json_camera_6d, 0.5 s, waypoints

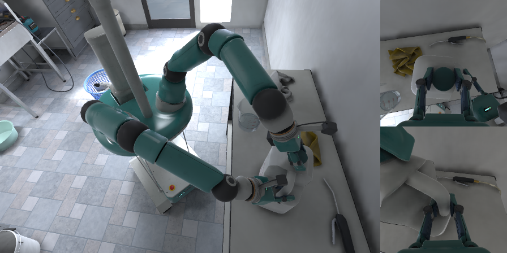R 302 208 597, 90 19 38, 8 81 -58, 23. L 319 92 552, 60 61 51, -34 78 -53, 45. Camera 806, -9 -58 -81
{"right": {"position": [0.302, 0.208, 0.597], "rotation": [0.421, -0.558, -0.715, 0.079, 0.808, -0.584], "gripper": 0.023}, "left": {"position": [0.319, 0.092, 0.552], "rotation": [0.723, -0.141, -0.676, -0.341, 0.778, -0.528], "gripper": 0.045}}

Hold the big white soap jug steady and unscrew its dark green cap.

{"right": {"position": [0.302, 0.207, 0.597], "rotation": [0.420, -0.562, -0.712, 0.081, 0.805, -0.588], "gripper": 0.000}, "left": {"position": [0.319, 0.091, 0.554], "rotation": [0.772, -0.338, -0.539, -0.052, 0.811, -0.583], "gripper": 0.036}}
